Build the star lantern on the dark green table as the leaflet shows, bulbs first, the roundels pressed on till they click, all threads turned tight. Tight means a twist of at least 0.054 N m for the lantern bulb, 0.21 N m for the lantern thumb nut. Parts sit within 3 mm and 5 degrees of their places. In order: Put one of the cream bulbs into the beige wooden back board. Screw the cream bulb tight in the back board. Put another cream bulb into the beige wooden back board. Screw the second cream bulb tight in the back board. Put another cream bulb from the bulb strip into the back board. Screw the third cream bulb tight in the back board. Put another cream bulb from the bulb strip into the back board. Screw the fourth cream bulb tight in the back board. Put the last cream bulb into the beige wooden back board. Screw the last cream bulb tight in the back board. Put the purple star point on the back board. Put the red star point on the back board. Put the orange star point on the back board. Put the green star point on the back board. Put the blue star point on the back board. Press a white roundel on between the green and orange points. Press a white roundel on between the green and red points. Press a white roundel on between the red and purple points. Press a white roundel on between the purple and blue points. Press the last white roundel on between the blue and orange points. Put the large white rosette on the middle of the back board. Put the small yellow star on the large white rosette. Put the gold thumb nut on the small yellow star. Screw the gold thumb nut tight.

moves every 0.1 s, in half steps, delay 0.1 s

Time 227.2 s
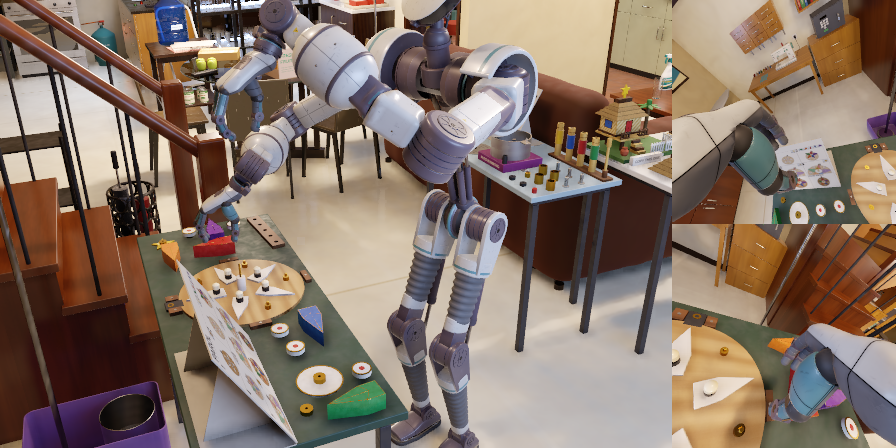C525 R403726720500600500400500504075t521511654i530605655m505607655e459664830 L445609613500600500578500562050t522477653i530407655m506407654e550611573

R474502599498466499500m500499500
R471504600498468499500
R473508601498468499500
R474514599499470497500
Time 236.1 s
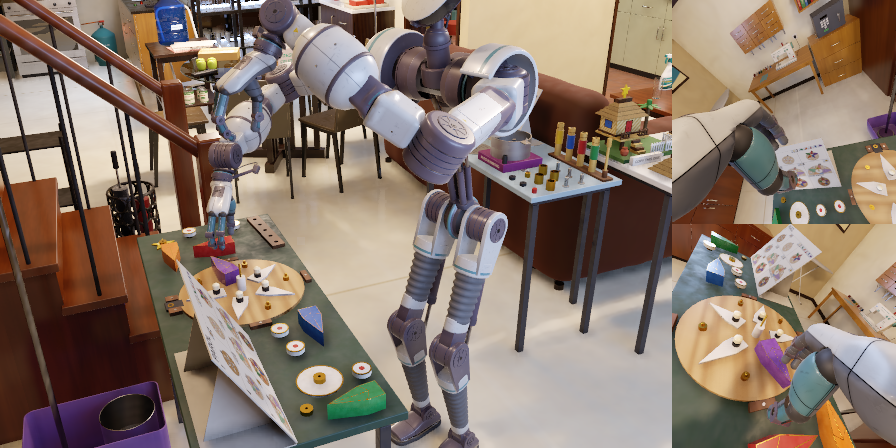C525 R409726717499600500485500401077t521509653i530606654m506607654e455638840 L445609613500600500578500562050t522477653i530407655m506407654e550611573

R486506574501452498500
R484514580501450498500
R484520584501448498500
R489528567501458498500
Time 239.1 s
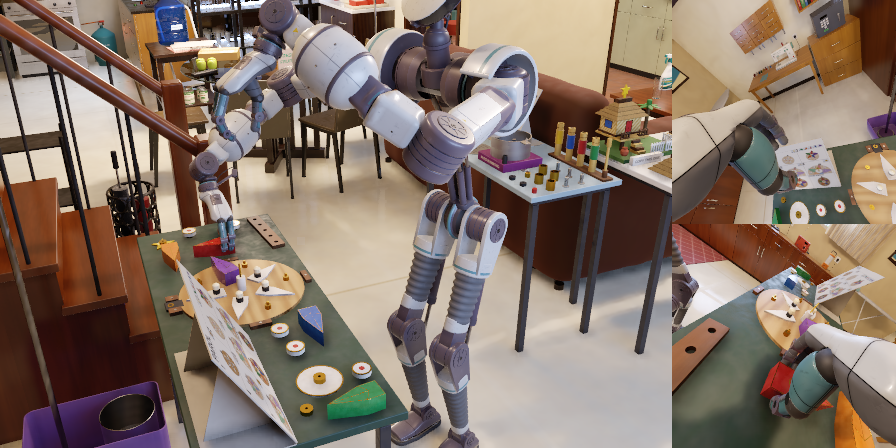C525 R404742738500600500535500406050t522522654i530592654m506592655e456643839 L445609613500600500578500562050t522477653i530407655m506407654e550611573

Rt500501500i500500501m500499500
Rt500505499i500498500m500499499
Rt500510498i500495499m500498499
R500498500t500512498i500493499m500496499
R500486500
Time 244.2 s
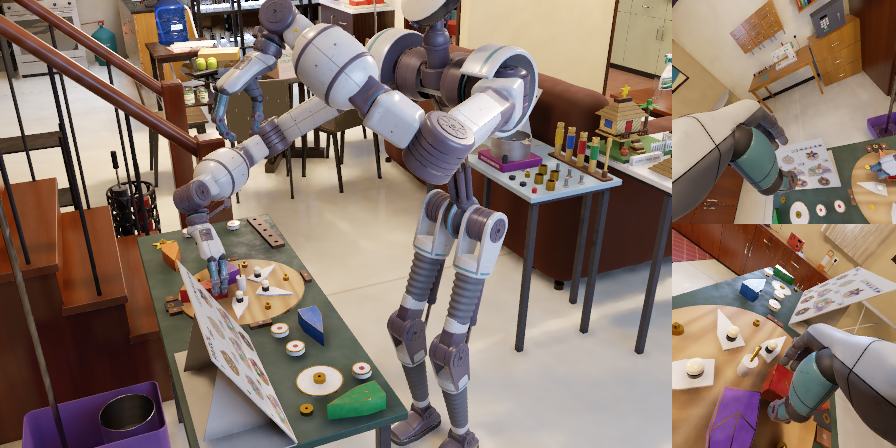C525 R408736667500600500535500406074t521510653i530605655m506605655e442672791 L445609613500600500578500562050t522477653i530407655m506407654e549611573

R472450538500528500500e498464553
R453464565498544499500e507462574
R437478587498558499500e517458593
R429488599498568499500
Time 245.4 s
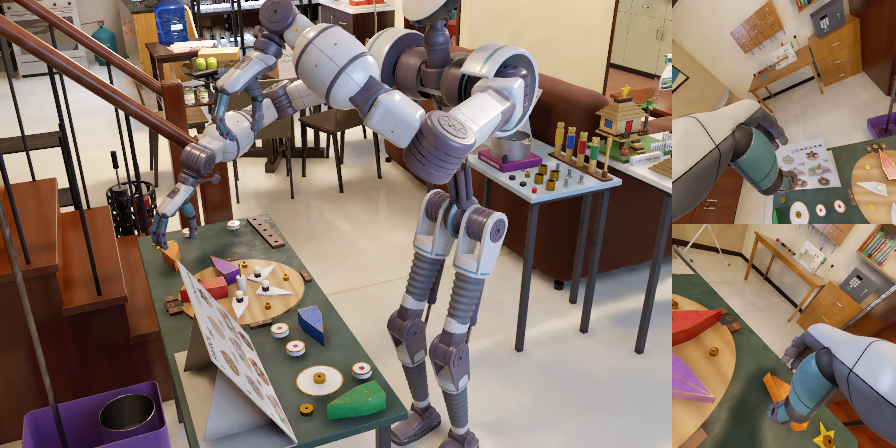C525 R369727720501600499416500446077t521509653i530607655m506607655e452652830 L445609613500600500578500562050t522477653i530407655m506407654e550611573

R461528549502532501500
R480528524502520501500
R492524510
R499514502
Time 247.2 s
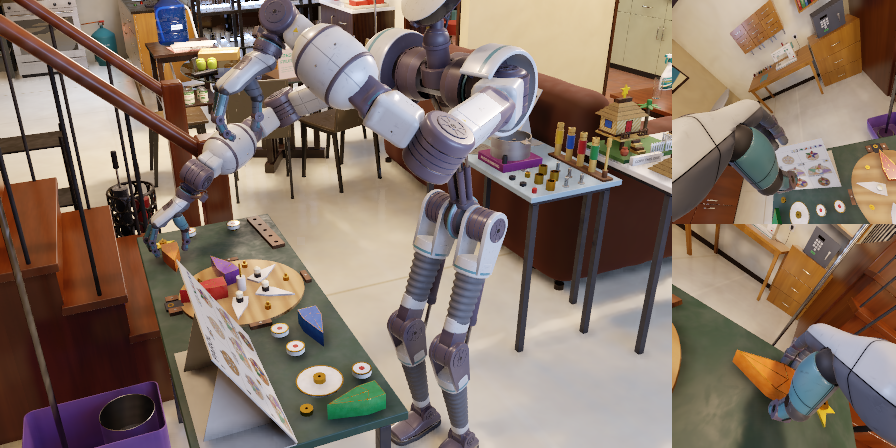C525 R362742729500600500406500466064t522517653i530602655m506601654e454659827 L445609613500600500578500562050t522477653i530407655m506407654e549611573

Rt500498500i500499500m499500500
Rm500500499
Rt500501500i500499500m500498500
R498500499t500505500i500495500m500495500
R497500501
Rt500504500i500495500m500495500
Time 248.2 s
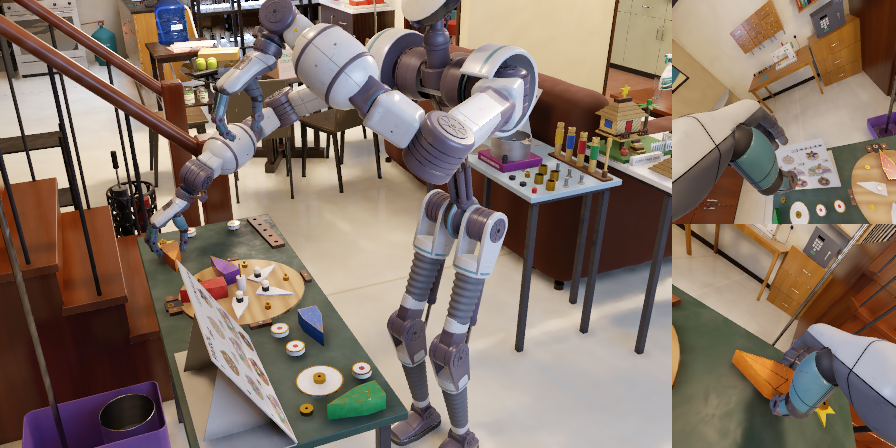C525 R362742729500600500406500466050t522522653i530592655m506592655e454659827 L445609613500600500578500562050t522477653i530407655m506407654e549611573

Rt500505499i500497499m500500499
Rt501510498i500494498m500498499
Rt501513498i500493498m500497499
R498498499
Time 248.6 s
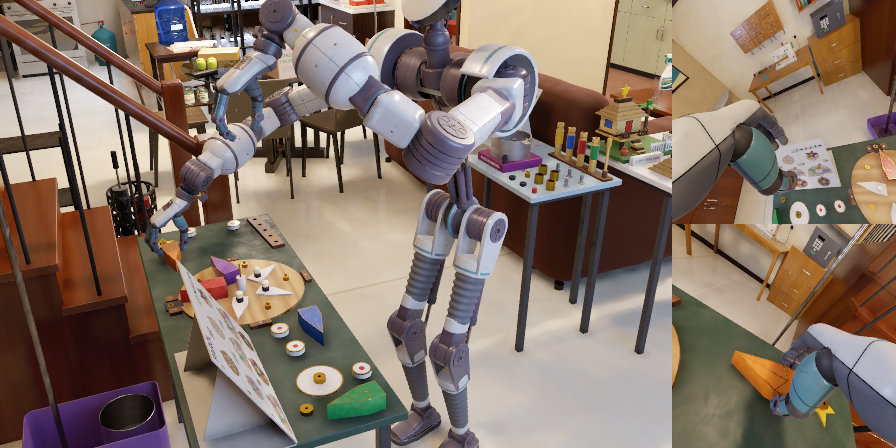C525 R362742729500600500406500466048t521523653i530591654m506592654e454659827 L445609613500600500578500562050t522477653i530407655m506407654e549611573

R501484498500498500500i500492499m500496500
R507468494500496500500
R524454482500492500500m500496499
R546450466500486500500
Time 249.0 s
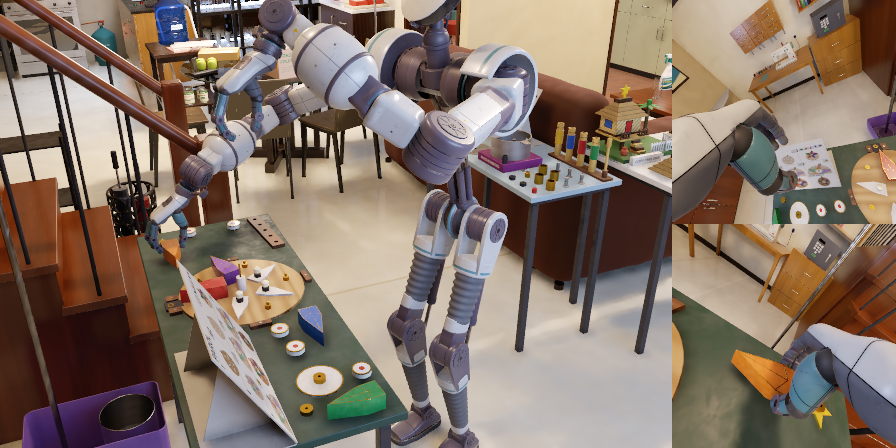C525 R364736727500600500407500463048t521523653i530591655m506591655e453656829 L445609613500600500578500562050t522477653i530407655m506407654e549611573

R569450450502478501500
R589456434500472500500e497478507
R600464426500468500500
R603466425501466498500
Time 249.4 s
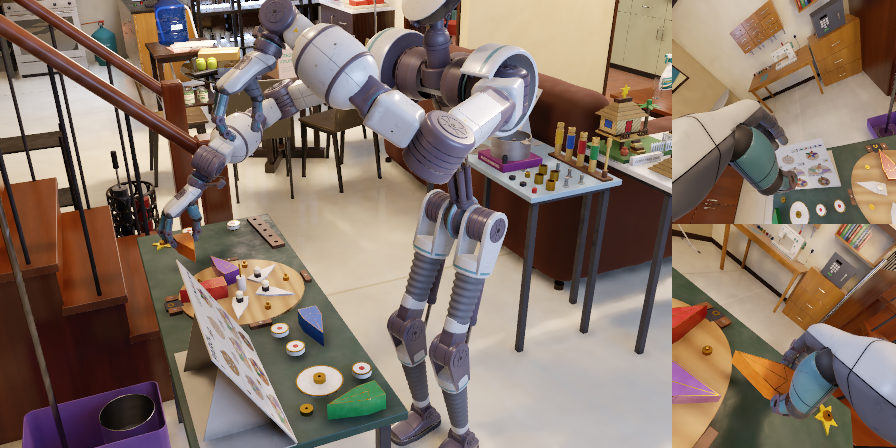C525 R381727714499600500416499446047t521523653i530591655m506591654e453652831 L445608613500600500578500562050t522477653i530407655m506407654e550611574

R606474424499466497500
R605472421499464497500
R605472421501462498500
R605474421501462498500
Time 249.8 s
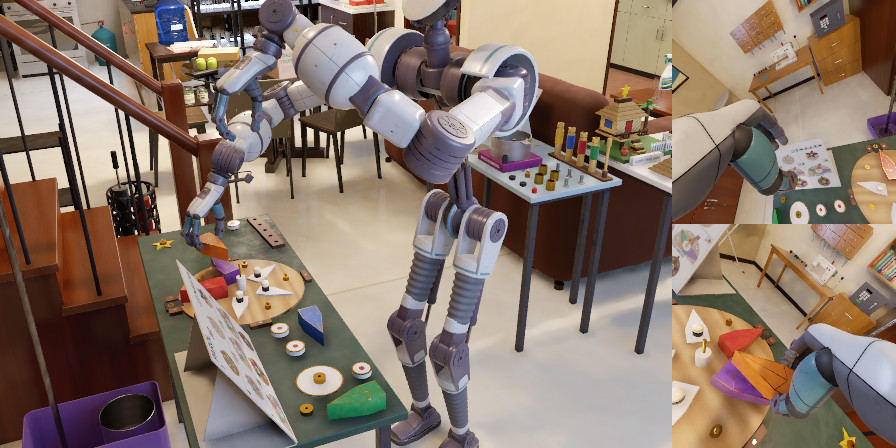C525 R404721698499600501433500426047t521523653i530591655m506591654e452655827 L445609613500600500578500562050t522477653i530407655m506407654e550611574

R605476421499464497500
R605478421499464497500e485528457
R607486420498466499500e484534448
R605500421498468499500
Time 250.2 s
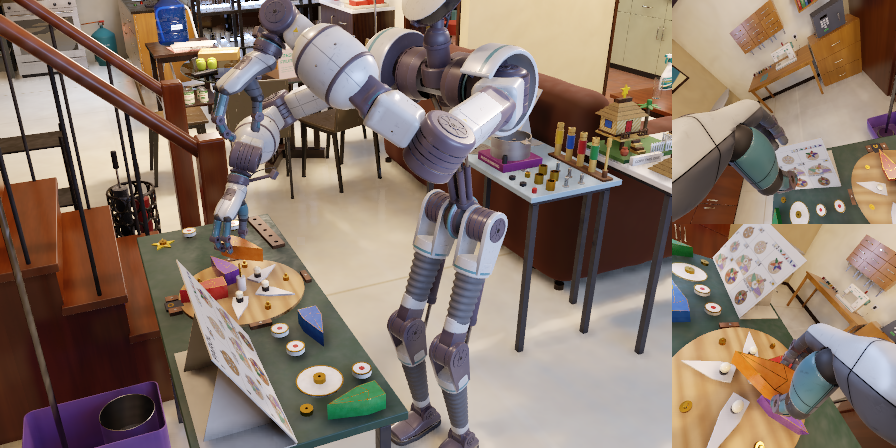C525 R426717681499600500454500411047t521523653i530591655m506591654e449662818 L445609613500600500578500562050t522477653i530407655m506407654e550611573

R592524431501472498500
R572544444501476498500
R546566466498482499500
R523578485498488499500
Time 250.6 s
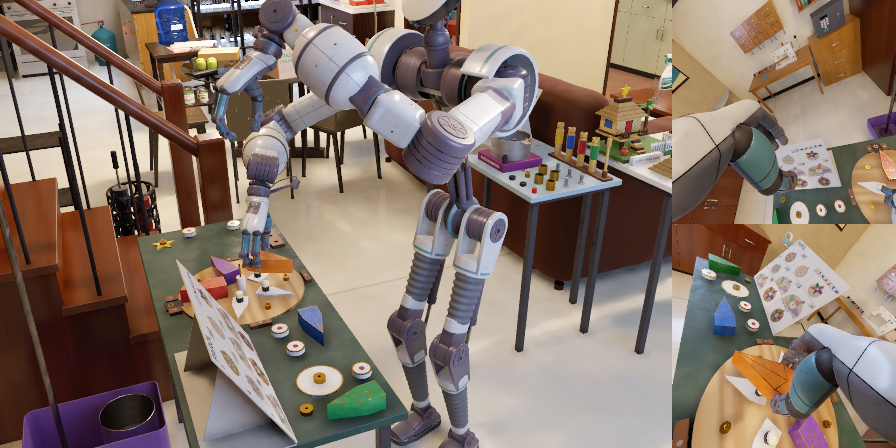C525 R442726669500600500471500404047t521523653i530591655m506591654e449672808 L445609613500600500578500562050t522477653i530407655m506407654e550611573

R506568496498494499500
R500548500t502512499
R500528500
R500516500500500500500
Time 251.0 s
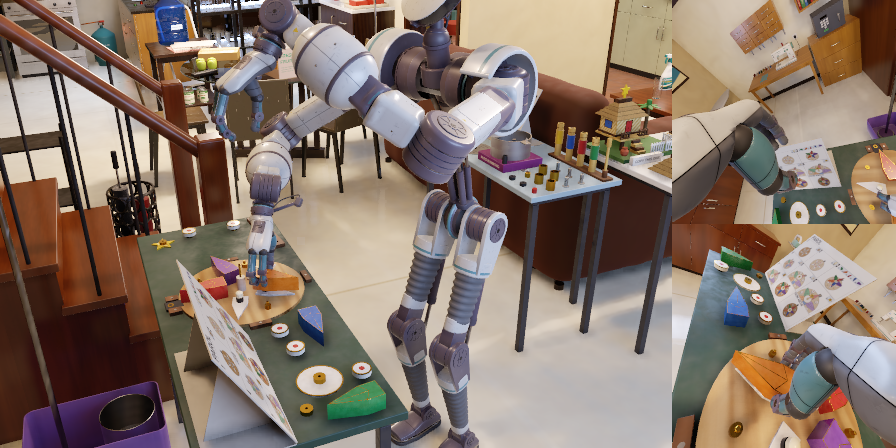C525 R443737668500600500474500403047t522523653i530591655m506591654e452676807 L445609613500600500578500562050t522477653i530407655m506407654e550611573

R500508500
hold
hold
hold
R502500501501498498500
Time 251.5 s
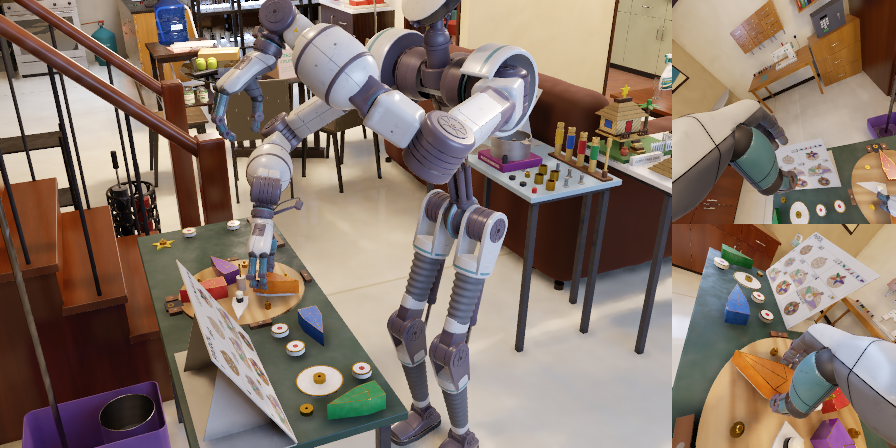C525 R443738668500600500474500403047t522523654i530591655m506591654e452677807 L445609613500600500578500562050t522477653i530407655m506407654e550611573

R502502501
R500508500
R500512500
R500512500
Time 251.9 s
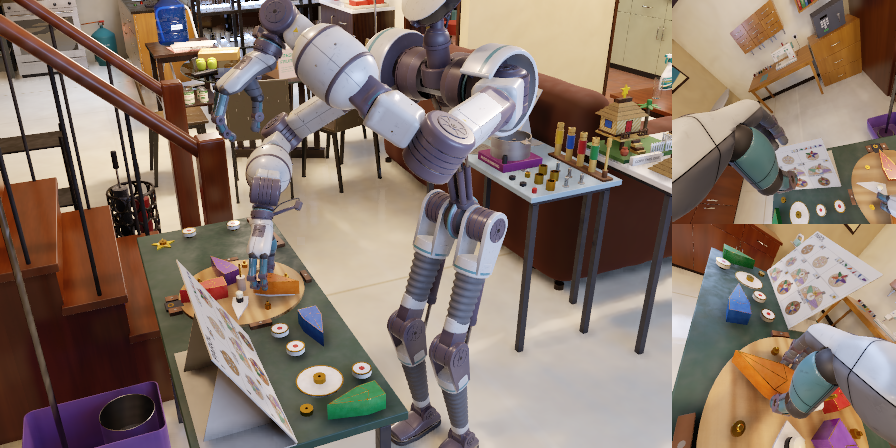C525 R443740668501600500475500403047t522523654i530591655m506591654e452677807 L445609613500600500578500562050t522477653i530407655m506407654e550611573

R500510500
hold
R500502500
hold
hold
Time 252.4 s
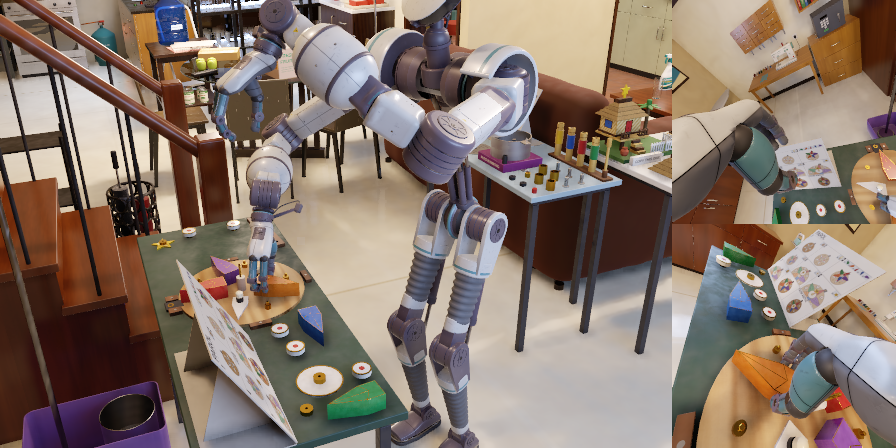C525 R443741668501600500475500403047t522523653i530591655m506591654e452677807 L445609613500600500578500562050t522477653i530407655m506407654e550611573

R500502500t500506499i500496499m500498499 L507512492500504500500t500504500i500496500m500496500e520494488
Rt501500500i500499500m500499500 L515526484500508500500t500507500i500493500m500493500e544492476
Rt500499500i500501500m500501500 L528544472499514502500t500510500i500490500m500490500e562514469
Rt500499500 L538558464499522502500t500511500i500490500m500490500e573540467
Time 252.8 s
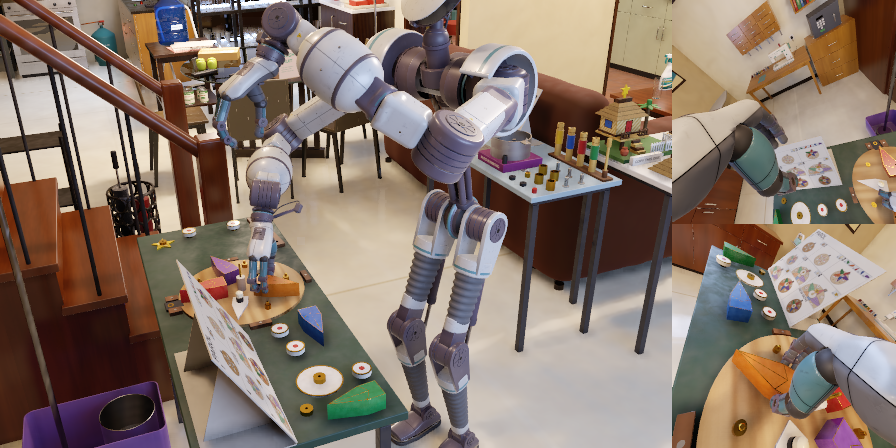C525 R443741668501600500475500403050t522522654i530592655m506592654e452677807 L448614610500600499582501558063t521483653i530400655m506400654e557611569

Rt500499500i500501500m500501500 L549582453502530501500e594562464
Rt500499500i500501500m500501500 L554592444503536499500t500504500
Rt500495500i500505500m500505500 L560598440503540499500
R502498501t499493500i500508500m500508500 L560602440502544501500
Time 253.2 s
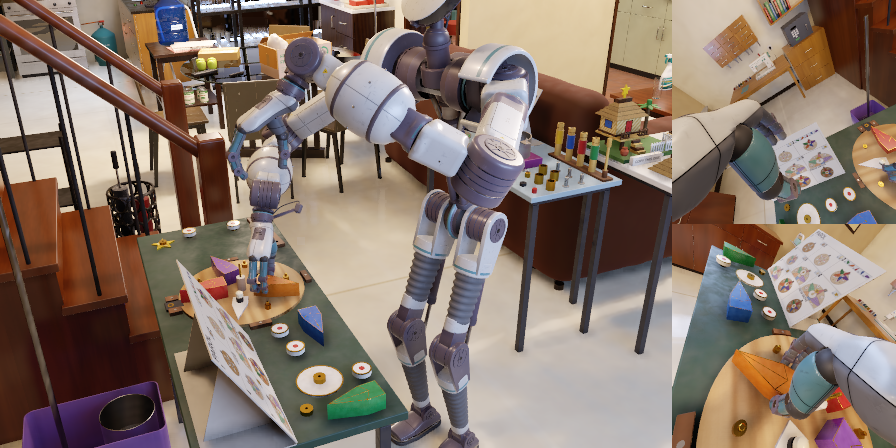C525 R443741668501600500475500403053t522520654i530594655m506594654e452677807 L459633599500600499594500535077t521491653i530394655m506393654e579625562

R502484501t499494500 L562604441502546501500
R499466502499500502500t499497500 L562602441502548501500
R496448509499502502500 L560602440502550501500e608538498
R494440526500508500500 L560604440502550501500e597530504
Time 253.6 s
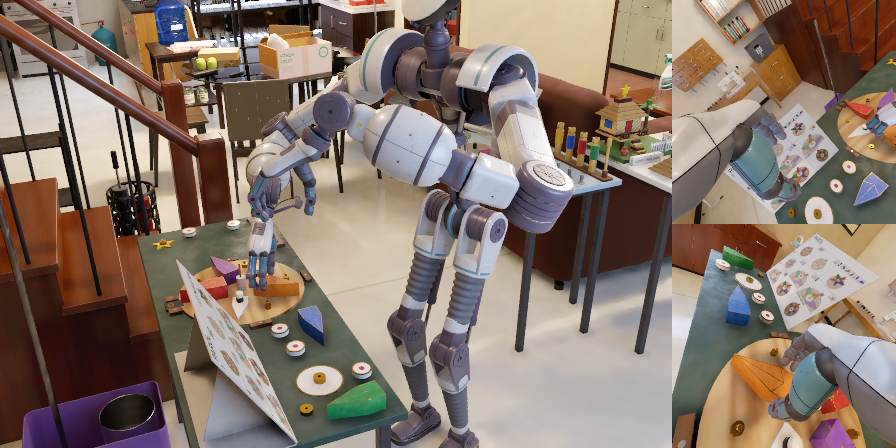C525 R443734669500600500474500403066t521515654i530601655m506601654e451675808 L472655586500600499600500500077t521491653i530394655m506393654e604636561

R485442559500516500500 L560604440503550499500
R478450593501520498500 L560602440503552499500
R474466619501526498500e514406605 L560606440501552498500
R469470627501530498500e519388609 L560602442500550500500
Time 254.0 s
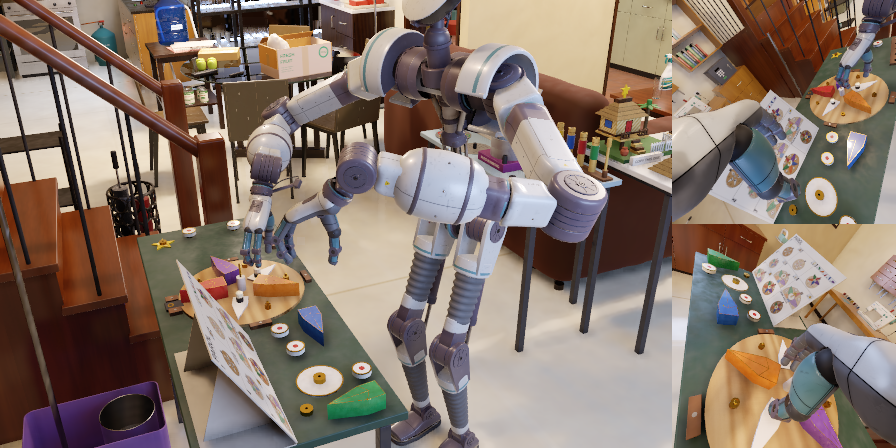C525 R439723687500600500460500408066t521515654i530601655m506601654e453660825 L485677574500600500593500462077t521491653i530394655m506393654e618642563

R469476632501534498500e526372603 L560602442500548500500
R469480632502534501500e528358593 L558600439501548498500e512536513
R471484628502534501500 L559600439501546498500
R471486626501534498500 L557604443501544498500
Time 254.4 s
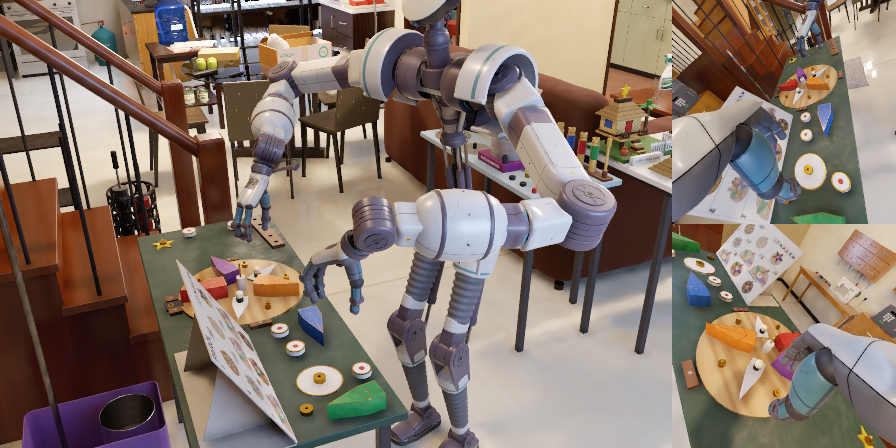C525 R432719715499600500438499421066t521515654i530601655m506601654e459630845 L498699561499600500574501432077t521491653i530394655m506393654e623650565

R469482627501534498500 L554602444499544497500
R468482629501534498500 L551602447499542497500
R470484630501534498500e537350515 L546596454499534497500
R470484630503532499500e546378514 L536586463499528497500
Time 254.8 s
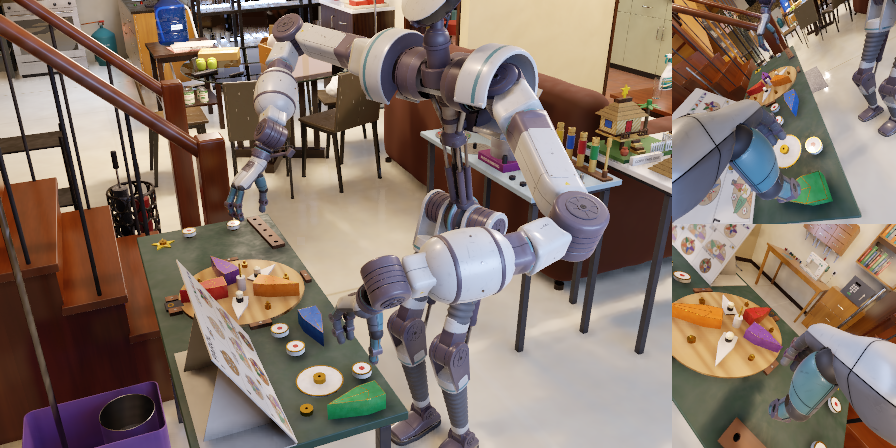C525 R426714742500600499421499439066t521515654i530601655m506601654e465594851 L509720550499600501551501414077t521491653i530394655m506393654e620656567

R472484620503528499500 L524566477497520497500
R475486606501522498500 L513546490497512497500
R481488581501516498500 L502524494
R487494555503512499500 L501514498499502497500
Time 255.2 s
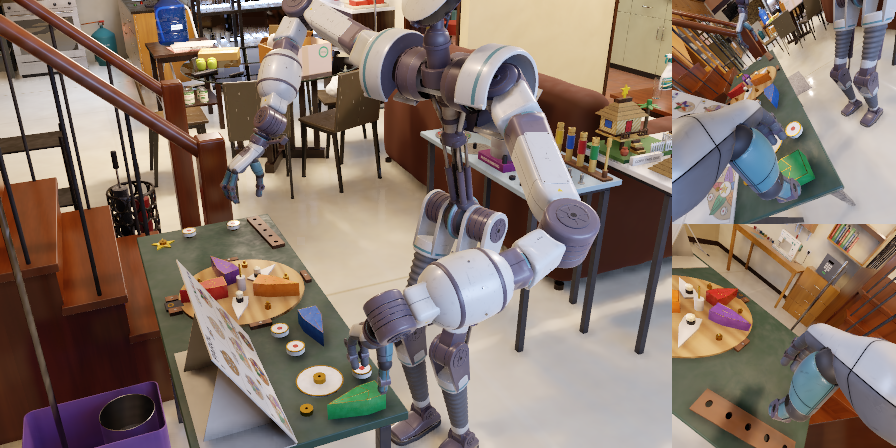C525 R421711765500600499411500454066t521515654i530601655m506601654e475577854 L512731546499600500541500409077t521491653i530394655m506393654e617660568

R494498532 L500508500
R496498516502502501500 L498504499
R497500507
R499500504
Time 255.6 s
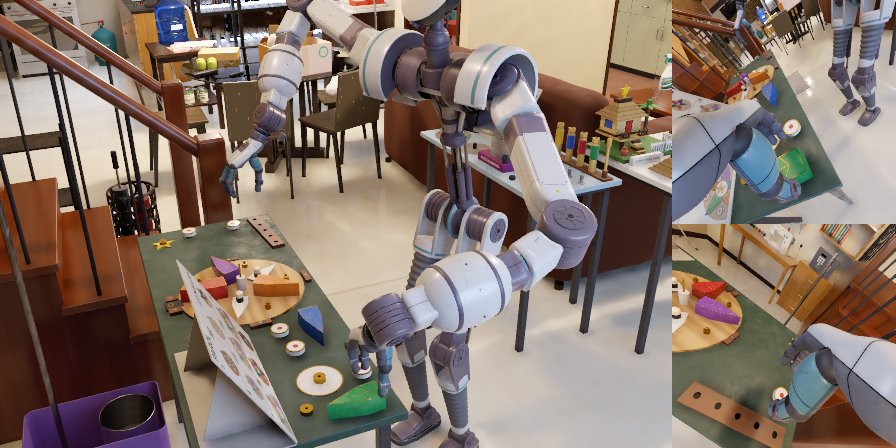C525 R420710770500600500410500456066t521515654i530601655m506601654e477574854 L512732546500600500541500409077t521491653i530394655m506393654e616660569

hold
hold
hold
L499514497500502500500t500497500i500501500m500501500
L498530495t500494500i500504500m500505500e487506501
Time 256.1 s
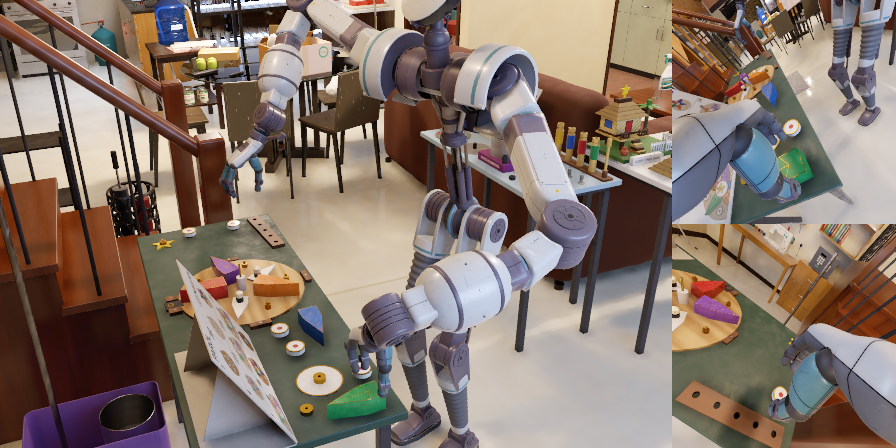C525 R420710770500600500410500456066t521515654i530601655m506601654e477574854 L512733546500600500541500409076t521490653i530394655m506393654e616661569

L497542497500502500500e486510503
L499540497i500505500m500505500
L500530500t500493500i500504500m500502500
L500518500t500499500i500501500
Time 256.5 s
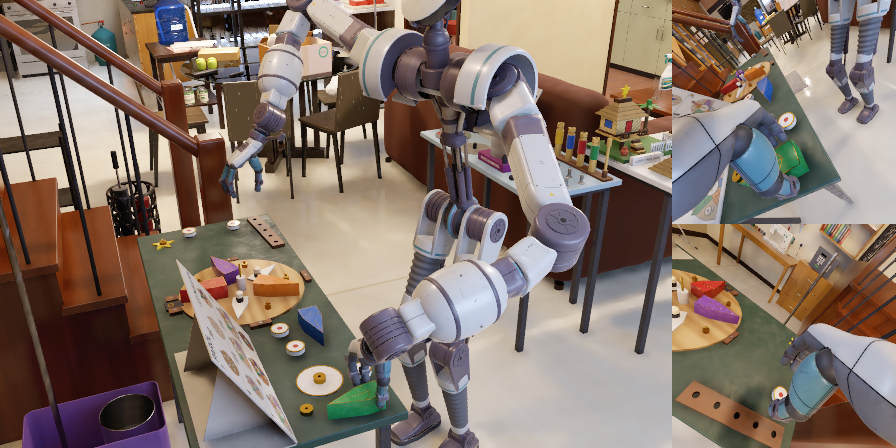C525 R419710770500600500410500456066t521515654i530601655m506601654e477574854 L512741545500600500540500408065t522484653i530399655m506399654e613663570

L500508500
L500506500
hold
Lt500501500
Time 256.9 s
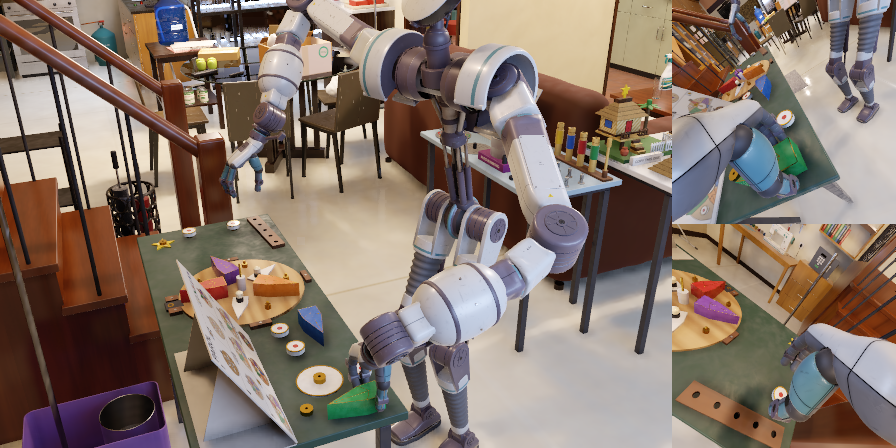C525 R420710770500600500410500456066t521515654i530601655m506601654e477574854 L512742545500600500540500408064t521484653i530399655m506399654e613664570

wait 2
Lt500497500i500503500m500503500
Lt500495500i500505500m500505500
hold
Lt500496500i500505500m500505500
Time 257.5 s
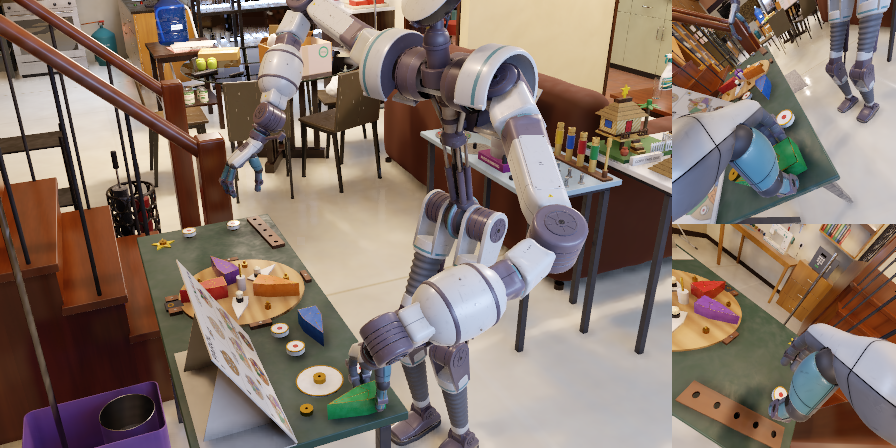C525 R420710770500600500410500456066t521515654i530601655m506601654e477574854 L512742545500600500540500408057t521481653i530403655m506403654e613664570

Lt500496500i500505500m500505500
Li500505500m500505500
Lt500497500i500506500m500505500
Lt500501500i500502500m499500500
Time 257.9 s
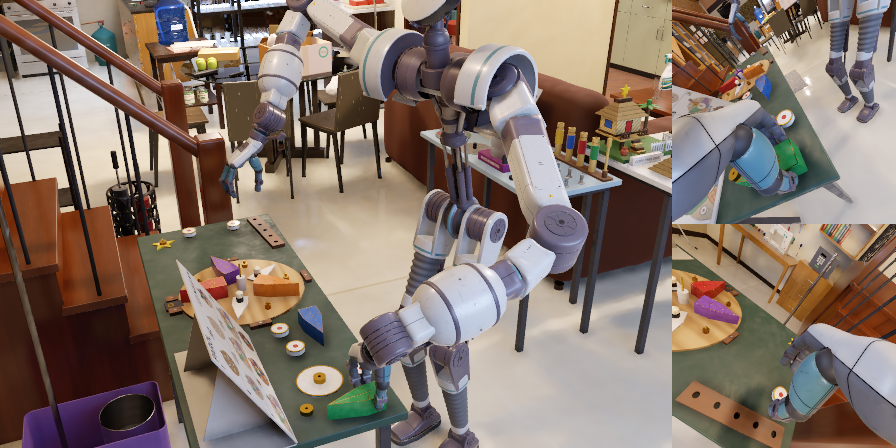C525 R420710770500600500410500456066t521515654i530601655m506601654e477574854 L512742545500600500540500408049t521478653i530409655m506408655e613664570

L500498500t500496500i500502500m500501500
L499484502t500491499i500504499m500501499
L494468509500496500500t501487498i500507499m500504499
L478458528500490500500
L460456551500486500500t501488498i500508498m500505499
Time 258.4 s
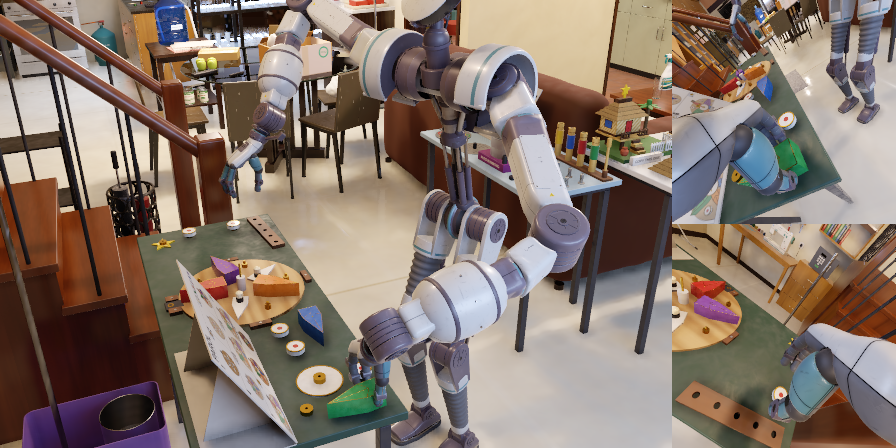C525 R419710770500600500410500456066t521515654i530601655m506601654e477574854 L511738547500600500542500409048t521477653i530409655m506408654e615662569

L442462576500480500500i500509498e504496500
L427470592501474503500e499502502
L419480601501470503500i500508499e491512505
L417486605502468501500e483518506
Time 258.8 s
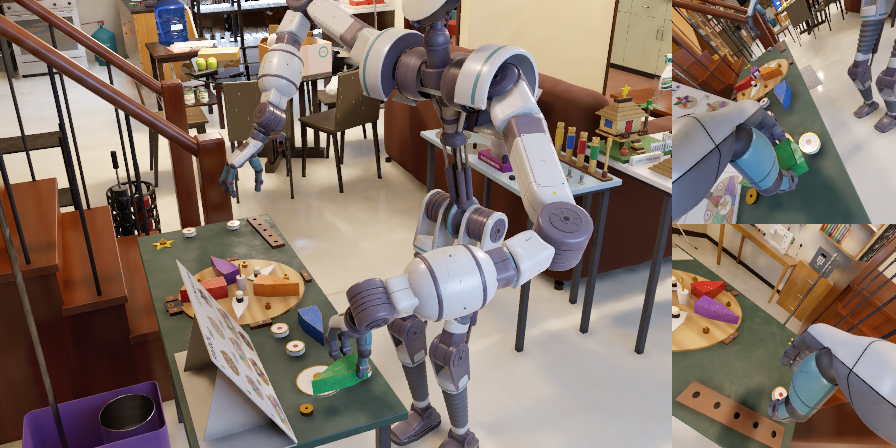C525 R420710770500600500410500456066t521515654i530601655m506601654e477574854 L497730564500600499556499417047t521477653i530409654m506409654e614663570

R500500500 L417490607502466501500e476518507
L417490607501464503500
L417490607499464502500
L416494609499464502500
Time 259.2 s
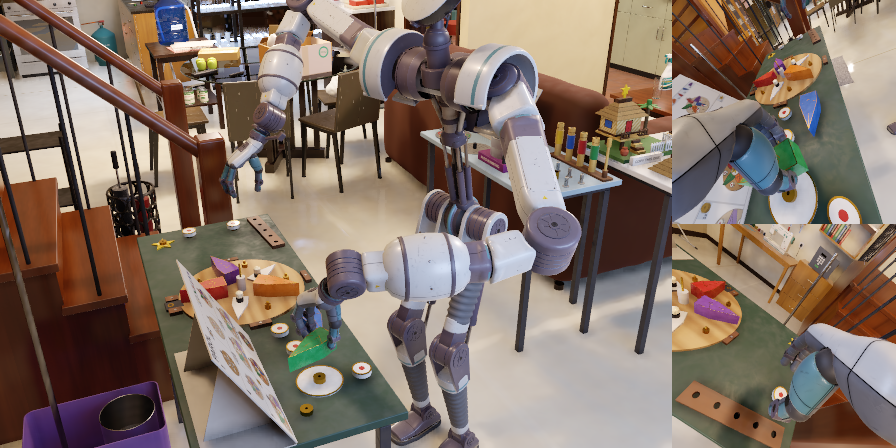C525 R419710770500600500410500456066t521515654i530601655m506601654e477574854 L480728586501600500575499434047t521477653i530409655m506409654e607667571

L414492608501464503500
L414490608501462503500
L416492609499462504500
L417492607499464504500
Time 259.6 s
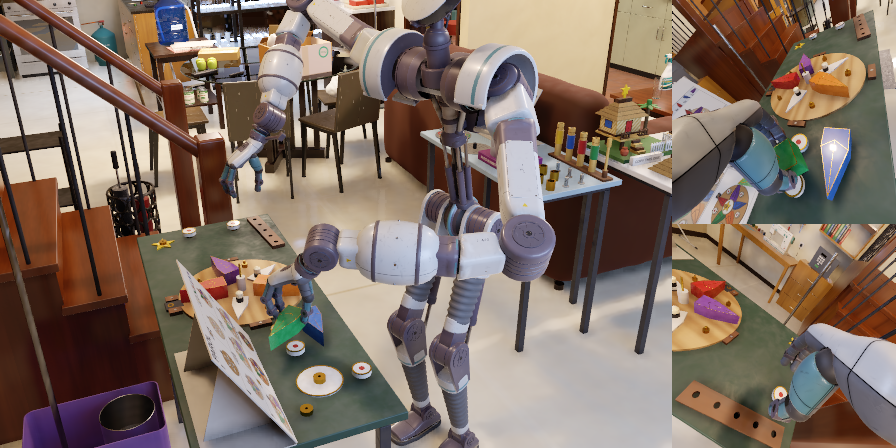C525 R420710770500600501410500456066t521515654i530601655m506601654e477574854 L462726609501600500590499457047t521477653i530409655m506409654e593674576

L415490606499466502500e412536543
L414492608499466502500e405536550
L414494608497466501500
L417498607497468501500
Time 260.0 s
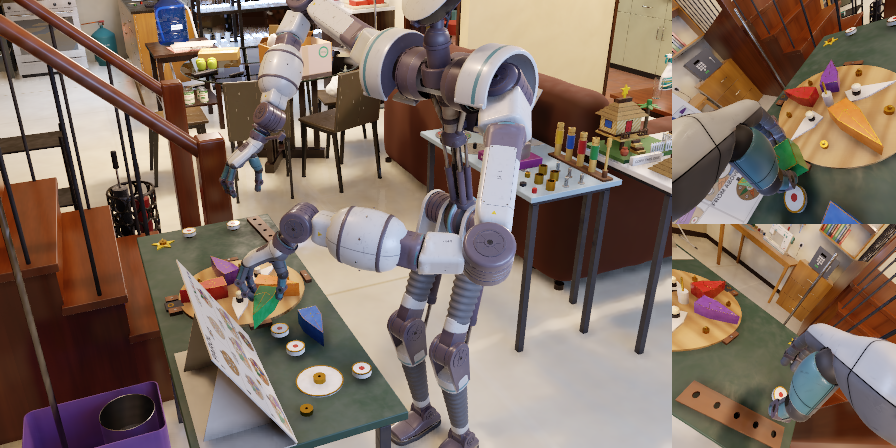C525 R420710770500600501410500456066t521515654i530601655m506601654e477574854 L444724632500600501598500482047t521477653i530409655m506409654e573682587

L422500598497474501500
L434510586497478501500
L452528561497484501500
L470544538499490502500
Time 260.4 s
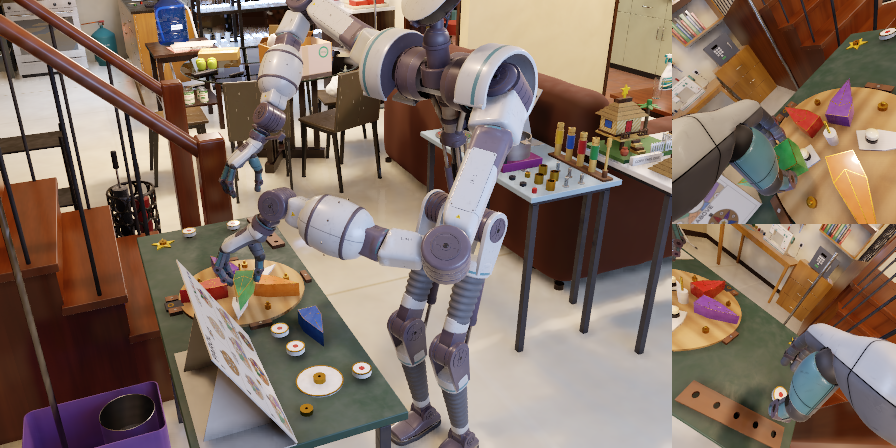C525 R419710770500600501410500456066t521515654i530601655m506601654e477574854 L428725652501600501600499500047t521477653i530409655m506409654e556688602

L488550515e494518521
L497544503
L501530498
L502518501
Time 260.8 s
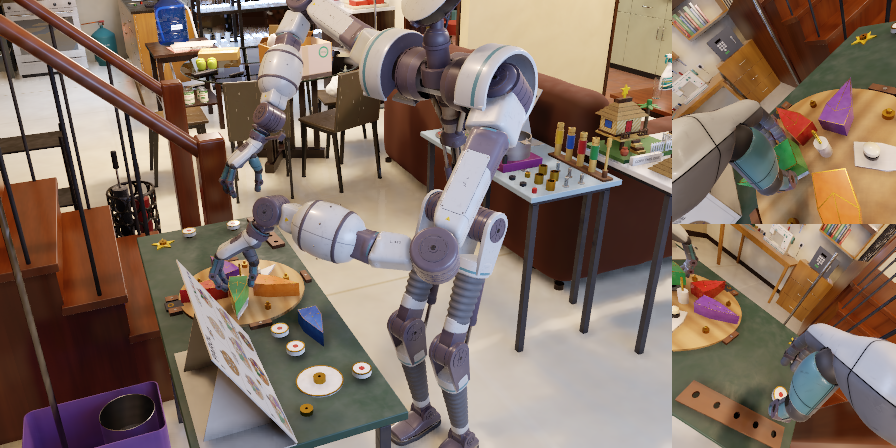C525 R420710770500600500410500456066t521515654i530601655m506601654e477574854 L425734655500600500600500503047t521477653i530409655m506409654e555691605

L500508500
L500504500
hold
hold
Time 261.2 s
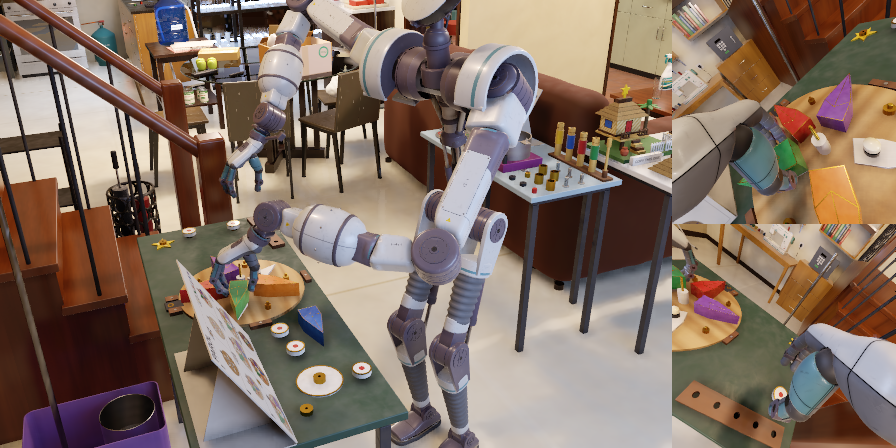C525 R420710770500600500410500456066t521515654i530601655m506601654e477574854 L426736655500600500600500503047t521477653i530409655m506409654e556692605

hold
L500502500493498502500
L500504500490498503500
L500510500493498502500
L498514499
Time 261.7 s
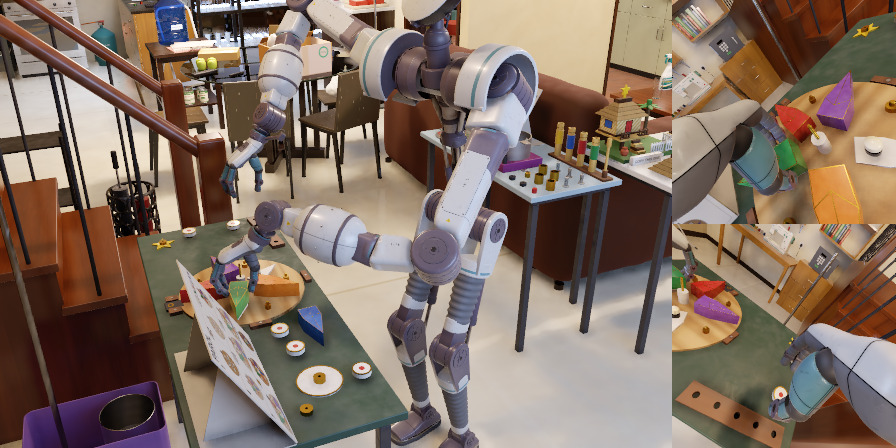C525 R420710770500600500410500456066t521515654i530601655m506601654e477574854 L426737654499600496600502504047t521477653i530409655m506409654e556692606

L500514500
L500510500
L500506500
L500504500
